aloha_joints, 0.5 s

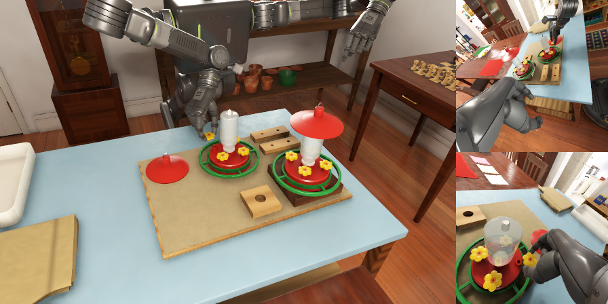R joints 123 30 -124 130 -110 91 -14, 427 -173 892, 23 11 -97, 44 -90 0, 17, tips 15 25 124, 16 68 126, 6 45 62, -10 43 56, -22 42 51. L joints 109 75 -80 97 124 -85 -27, 417 326 1053, -15 -9 -98, -51 86 0, 26, tips 15 -18 124, 15 -76 126, 6 -44 74, -10 -40 66, -21 -39 59. Torso joints 226. Base. Camera 1129 -451 1405, -71 35 -61, 43 90 1
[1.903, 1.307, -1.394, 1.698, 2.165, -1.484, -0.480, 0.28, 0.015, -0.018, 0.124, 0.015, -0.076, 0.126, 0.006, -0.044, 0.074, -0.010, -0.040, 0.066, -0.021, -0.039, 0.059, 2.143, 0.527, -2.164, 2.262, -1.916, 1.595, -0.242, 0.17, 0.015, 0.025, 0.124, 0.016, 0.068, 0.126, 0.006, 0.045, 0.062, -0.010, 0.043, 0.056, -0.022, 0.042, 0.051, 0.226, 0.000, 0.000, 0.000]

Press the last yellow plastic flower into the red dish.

[1.904, 1.307, -1.394, 1.700, 2.165, -1.484, -0.477, 0.28, 0.015, -0.018, 0.124, 0.015, -0.075, 0.126, 0.006, -0.044, 0.074, -0.010, -0.040, 0.066, -0.021, -0.039, 0.059, 2.101, 0.477, -2.155, 2.173, -1.899, 1.583, -0.260, 0.02, 0.016, 0.034, 0.122, 0.017, 0.059, 0.123, 0.006, 0.045, 0.062, -0.011, 0.043, 0.056, -0.021, 0.042, 0.051, 0.226, 0.000, 0.000, 0.000]
